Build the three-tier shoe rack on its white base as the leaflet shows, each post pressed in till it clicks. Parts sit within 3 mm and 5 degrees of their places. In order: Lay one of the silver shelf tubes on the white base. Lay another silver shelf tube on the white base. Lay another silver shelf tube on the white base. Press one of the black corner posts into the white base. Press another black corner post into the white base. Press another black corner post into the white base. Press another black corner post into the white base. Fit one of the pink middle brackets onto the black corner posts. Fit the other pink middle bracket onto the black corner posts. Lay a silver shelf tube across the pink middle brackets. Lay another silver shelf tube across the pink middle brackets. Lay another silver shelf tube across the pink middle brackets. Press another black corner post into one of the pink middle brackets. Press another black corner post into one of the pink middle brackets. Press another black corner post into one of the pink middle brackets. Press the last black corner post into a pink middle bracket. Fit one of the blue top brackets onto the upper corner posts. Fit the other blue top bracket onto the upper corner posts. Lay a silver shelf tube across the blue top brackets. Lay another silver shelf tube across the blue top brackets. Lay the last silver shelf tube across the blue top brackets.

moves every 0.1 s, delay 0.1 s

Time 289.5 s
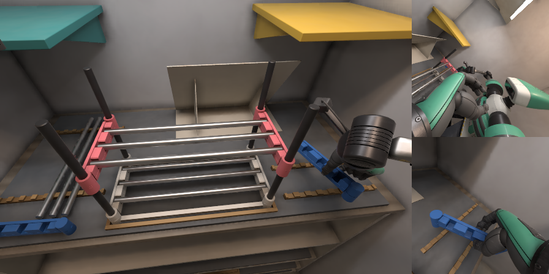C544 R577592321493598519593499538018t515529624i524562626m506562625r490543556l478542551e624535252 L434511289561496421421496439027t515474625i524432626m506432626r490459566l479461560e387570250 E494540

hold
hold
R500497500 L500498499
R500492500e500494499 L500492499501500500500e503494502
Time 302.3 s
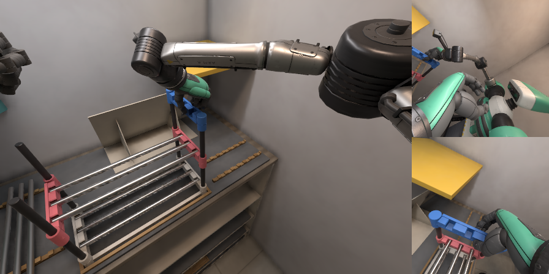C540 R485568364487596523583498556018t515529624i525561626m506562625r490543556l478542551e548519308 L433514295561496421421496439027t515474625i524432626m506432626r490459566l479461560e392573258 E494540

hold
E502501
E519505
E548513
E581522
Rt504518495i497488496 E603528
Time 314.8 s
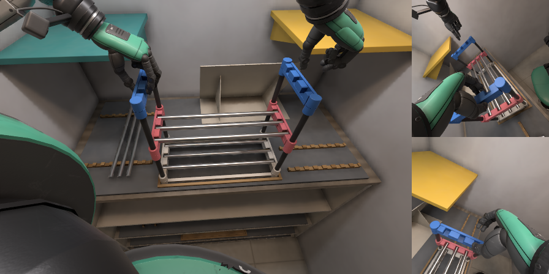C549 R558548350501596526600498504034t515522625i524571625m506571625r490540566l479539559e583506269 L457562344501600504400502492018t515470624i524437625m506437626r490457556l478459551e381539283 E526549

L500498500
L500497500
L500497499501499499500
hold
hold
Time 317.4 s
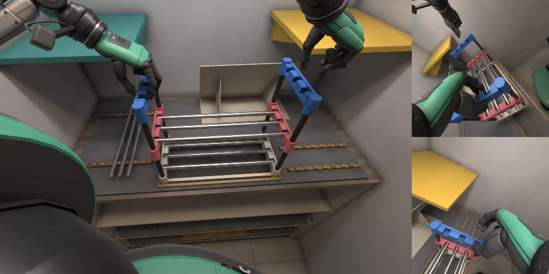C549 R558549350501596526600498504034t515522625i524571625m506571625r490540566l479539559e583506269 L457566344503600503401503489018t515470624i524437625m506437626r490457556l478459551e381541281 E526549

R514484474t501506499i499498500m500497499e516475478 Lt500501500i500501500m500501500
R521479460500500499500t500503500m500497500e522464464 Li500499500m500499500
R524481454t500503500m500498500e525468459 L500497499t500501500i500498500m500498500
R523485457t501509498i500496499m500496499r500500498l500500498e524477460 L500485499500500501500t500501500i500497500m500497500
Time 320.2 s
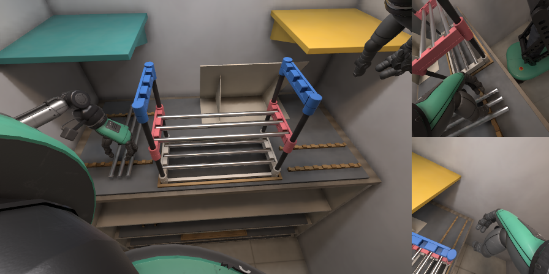C549 R571539327502596526600497504027t515526624i523567625m506568625r490540566l479539560e597490247 L421628342473596489405472489034t515478624i523429626m506428625r490459565l478461559e383559269 E526549

L506507546503501505500
R500500499 L506504545504501505500e527522531
L508506549504502505500e538534531
L510510549503502505500
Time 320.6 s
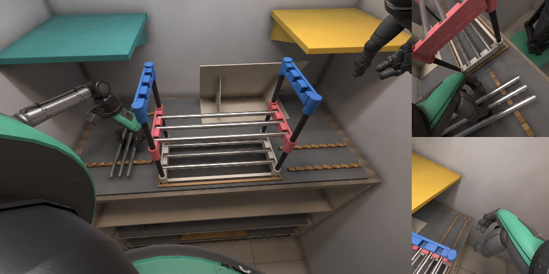C549 R571540327502596526600497504027t515526624i523567625m506568625r490540566l479539560e597490247 L423633361466594492407465490034t515478624i523429626m506428625r490459565l478461559e390559287 E526549

L507514540502502505500
L503516525502502504500
L501511511
hold
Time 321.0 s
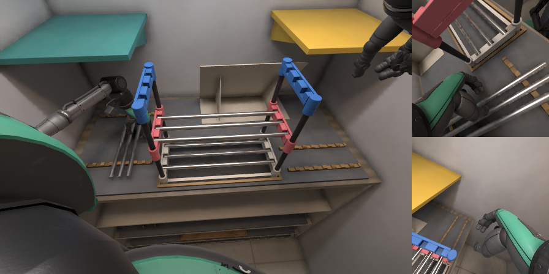C549 R571540327502597526600497504027t515526624i523567625m506568625r490540566l479539560e596490247 L424638374460591494409460492034t515478624i523429626m506428625r490459565l478461559e404568299 E526549

hold
hold
Lt500499500i500502500
Lt500495500i500505500m500504500
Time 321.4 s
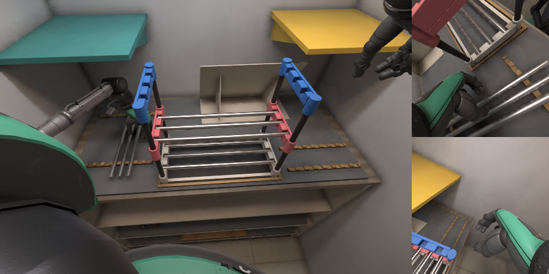C549 R571540327502596526600497504027t515526624i523567625m506568625r490540566l479539560e597490247 L424639375460591496409459492034t515478624i523429626m506428625r490459565l478461559e405569300 E526549

Li500506500
Lt500495500m500504500
Lt500499500i500501500m500501500
Lt501493498i500504499m500503499r500500499l500500499
Lt500499500i500501500m500500501r500500501l501500500
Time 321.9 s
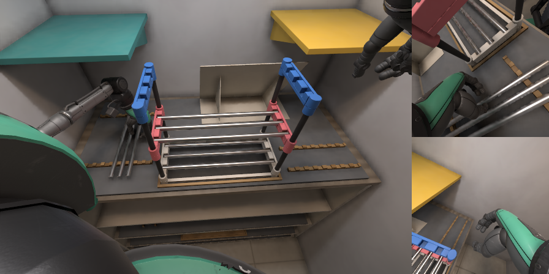C549 R571540327502597526600497504027t515526624i523567625m506568625r490540566l479539560e597490247 L424639375460591496409459491024t515472624i523435626m506433625r490459565l478461559e405569299 E526549

L499501504t500496499i500503499m500502500r500501500
L497503510500500501500t500502500i500499500m500499500r500500501
L495506514500500502500t500502500m500502500
L495509515500500502500t500502501
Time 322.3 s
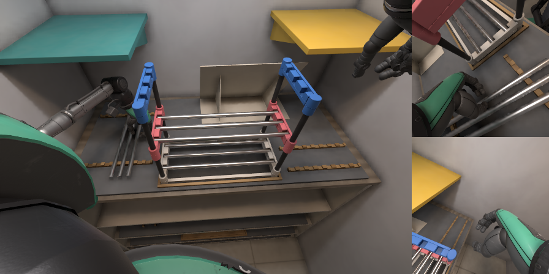C549 R571540327502596526600497504027t515526624i523567625m506568625r490540566l479539560e597490247 L423640377459591496409459491018t515469623i523437625m506434625r490460566l479461559e407569301 E526549

L495512511
L496514505
L497512500
hold
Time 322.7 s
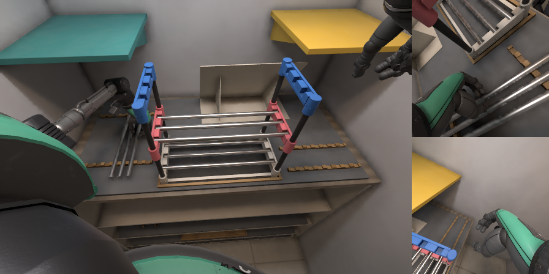C549 R571540327502597526600497504027t515526624i523567625m506568625r490540566l479539560e597490247 L421645381458590495410457492020t515471624i524436625m506436625r490460566l479461559e413570305 E526549

L500501500
hold
hold
Lt500497500i500502500m500503500
Lt500495500i500504500m500505500
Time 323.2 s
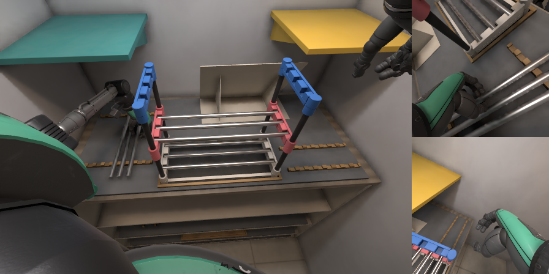C549 R571540327502596526600497504027t515526624i523567625m506568625r490540566l479539560e597490247 L421646381457590496410457491020t515471624i524436625m506436625r490460566l479461559e414570306 E526549

Lt500495500m500505500
Lt500495500i500504500m500505500
Lt500498499i500501500m500502499
Lt500492497i499503499m500504498r500500498l500500499
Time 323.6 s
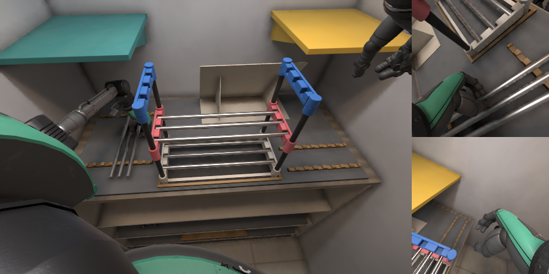C549 R571540327502596526600497504027t515526624i523567625m506568625r490540566l479539560e597490247 L421646381458590496410457491013t515467625i524439625m506439626r490460566l479461559e414570305 E526549

Lt501487496i499505498m499506497r500500497l500500497
Lt501485496i499506498m499507497
Lt501486496i499506498m499508497r500500497l500500497
Lr500500497
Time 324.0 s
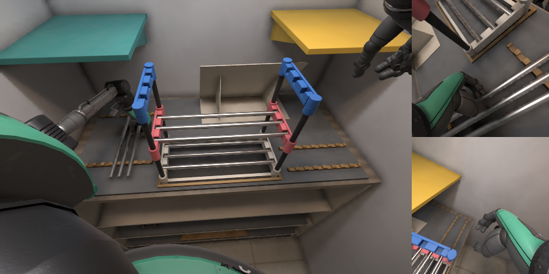C549 R571540327502597526600497504027t515526624i523567625m506568625r490540566l479539560e597490247 L421646381458590496410457491011t515466624i523440625m506440626r490460563l479460557e414570305 E526549

Li499507498r500500497l500499498
Lm500508496r500500497l501499498
hold
Lr500499497l500499498
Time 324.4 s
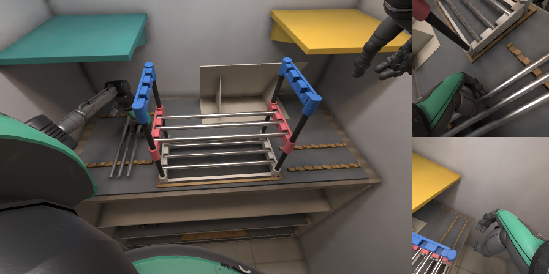C549 R571540327502596526600497504027t515526624i523567625m506568625r490540566l479539560e597490247 L421646381458590496410457492011t515466624i523440625m506440626r490460560l479460554e413570305 E526549

L500491500500498500500
L500476500501496500500
L501468489501495498500r499499499l500499499
L503471469500495494500
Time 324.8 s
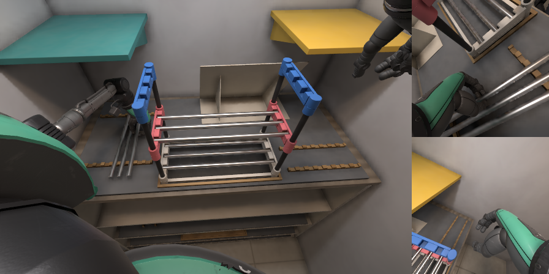C549 R571540327502597526600497504027t515526624i523567625m506568625r490540566l479539560e597490247 L421642381458590495410457489011t515466624i523440625m506440625r491459557l479459552e411569304 E526549

L505478452498495492500
L506484446498496491500r500499499
L509488445497498491500e463483461
L510490445496499491500e473494458
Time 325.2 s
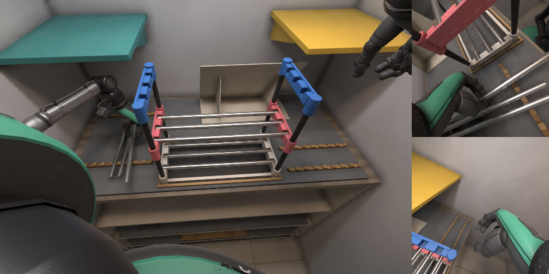C549 R571540327502597526600497504027t515526624i523567625m506568625r490540566l479539560e597490247 L423633368465593492408464484011t515466624i523440625m506440625r490458557l478458551e394564290 E526549

L509489446496498491500e480502454
L507485446497495491500e484507448
L505477448498493493500
L503467453499490495500
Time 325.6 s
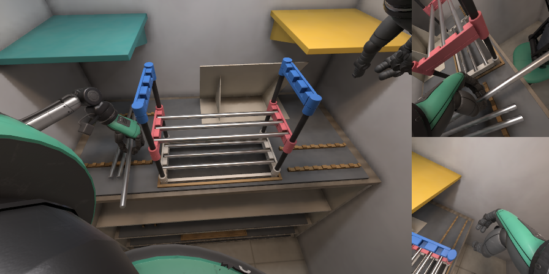C549 R571540327501597526600497504027t515526624i523567625m506568625r490540566l479539560e597490247 L428627344479597489405477481011t515466624i523440625m506440625r490457556l478458551e385563272 E526549

L501458461500487497500
L500452469500484499500
L499447478500483500500
L497444486501482502500
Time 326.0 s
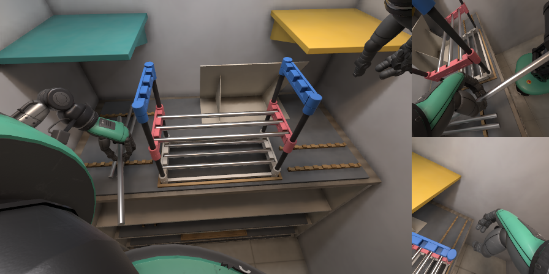C549 R571539327502596526600497504027t515526624i523567625m506568625r490540566l479539560e597490247 L430611328485598486408482465011t515466624i523440625m506440625r490457556l478458551e385566252 E526549

L496443492501481503500
L495442497501480504500
L496441501501480504500e494490516
L496442504501480505500e489481522
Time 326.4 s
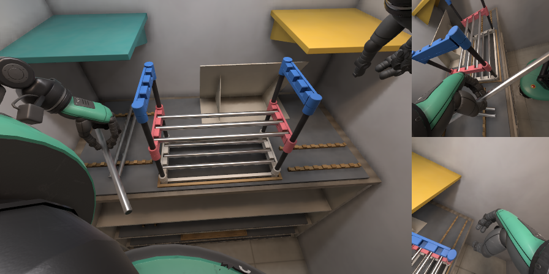C549 R571539327502597526600497504027t515526624i523567625m506568625r490540566l479539560e597490247 L428588324486598485421480443011t515466624i523440625m506440625r490457556l478458551e385566248 E526549

L499443507502480505500e488475528
L503446509502480505500e490474534
L509447511503481504500e493471540
L515450514503480503500e495465543
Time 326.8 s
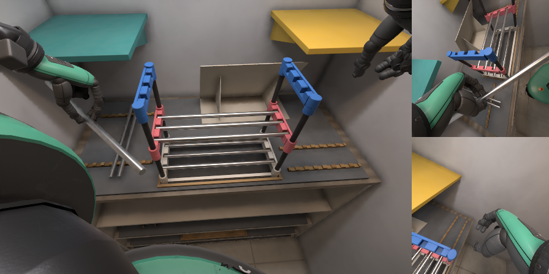C549 R571540327502596526600497504027t515526624i523567625m506568625r490540566l479539560e597490247 L428566326484597483441477423011t515466624i523440625m506440625r490457556l478458551e381558259 E526549

L523454517503480503500
L532460520503481502500
L540469523504483501500
L546479525504486499500
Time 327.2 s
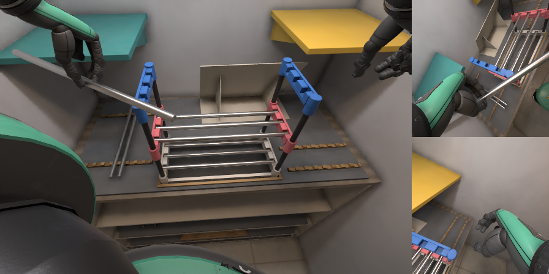C549 R571540327502596526600497504027t515526624i523567625m506568625r490540566l479539560e597490247 L437547333484597483465478409011t515466624i523440625m506440625r490457556l478458551e380542277 E526549

L550488525504489498500
L552495525504491498500
L552501524505492497500
L552505524505494497500
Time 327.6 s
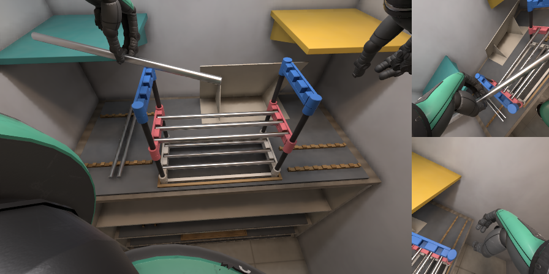C549 R571540327502596526600497504027t515526624i523567625m506568625r490540566l479539560e597490247 L456541343488598485480483403011t515466624i523440625m506440625r490457556l478458551e386523293 E526549

L552508524504495497500
L552509524504495497500
L552510524504495496500
L552510524505494496500
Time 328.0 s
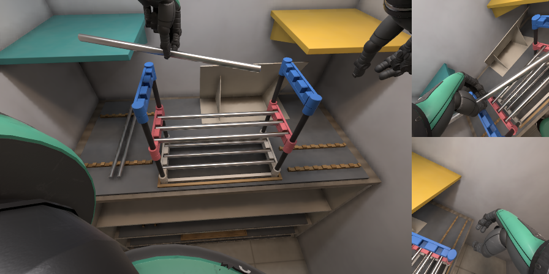C549 R571540327502596526600497504027t515526624i523567625m506568625r490540566l479539560e597490247 L478544354492599490488489401011t515466624i523440625m506440625r490457556l478458551e399510305 E526549

L551511523505494496500e544476519
L551512523505492496500e548474515
L543514520505491496500m500507497
L526517512504490497500
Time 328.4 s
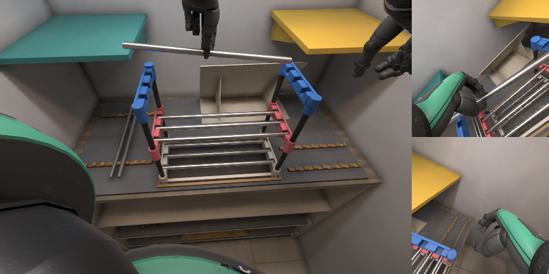C549 R571540327502596526600497504027t515526624i523567625m506568625r490540566l479539560e597490247 L499549364497600495497495400011t515466624i523440625m506440625r490457556l478458551e417499313 E526549

L509517505503491497500
L500510501502494498500
hold
hold
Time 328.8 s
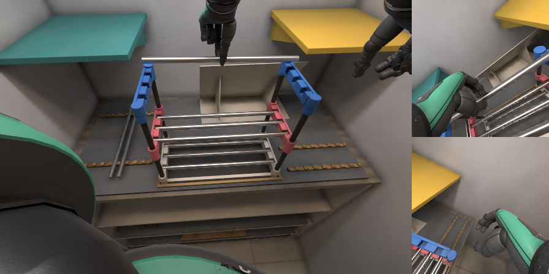C549 R571540327502597526600497504027t515526624i523567625m506568625r490540566l479539560e596490247 L506555367501600499508499400011t515466624i523440625m507440625r490457556l478458551e425498316 E526549

hold
hold
hold
L498505500500501500500
